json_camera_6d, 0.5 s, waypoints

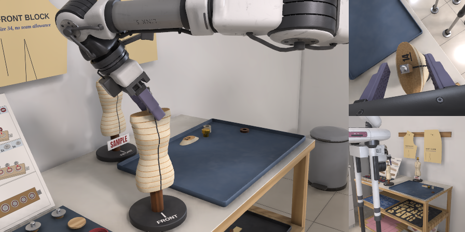R -48 -14 733, 52 69 51, 48 25 -84, 59. Base. Camera 1213, -5 -95 -30
{"arm": {"position": [-0.048, -0.014, 0.733], "rotation": [0.709, -0.676, 0.201, 0.481, 0.255, -0.839], "gripper": 0.059}, "base": [0.000, 0.000, 0.000]}

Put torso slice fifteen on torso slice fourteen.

{"arm": {"position": [-0.051, -0.031, 0.728], "rotation": [0.710, -0.674, 0.202, 0.481, 0.255, -0.839], "gripper": 0.059}, "base": [0.000, 0.000, 0.000]}
